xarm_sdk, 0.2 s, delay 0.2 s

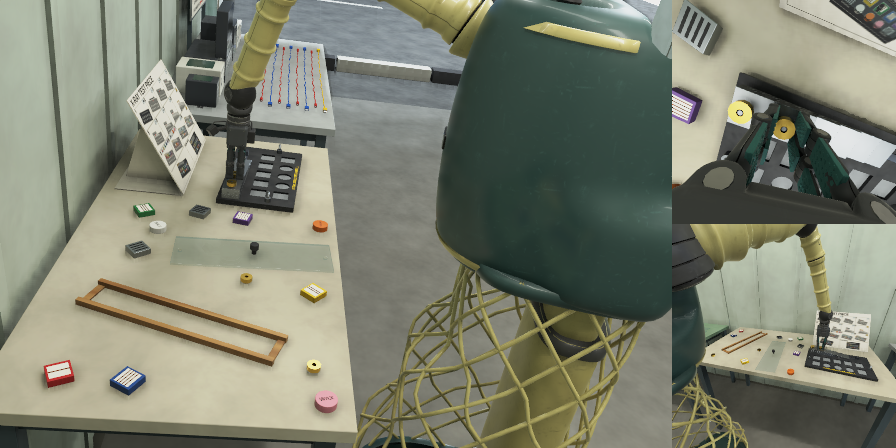R 754 -403 72, 0 1 -100, 28 -96 0, 23. Base. Camera 232 1157 835, 12 -87 -48, -97 -20 13
arm.set_servo_cartesian([753.6, -403.2, 72.3, -179.7, -0.3, 16.2])
arm.set_gripper_position(177)
base.move(0.0, 0.0, 0.0)

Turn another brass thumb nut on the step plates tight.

arm.set_servo_cartesian([753.0, -403.3, 72.8, -179.7, -0.3, 15.7])
arm.set_gripper_position(116)
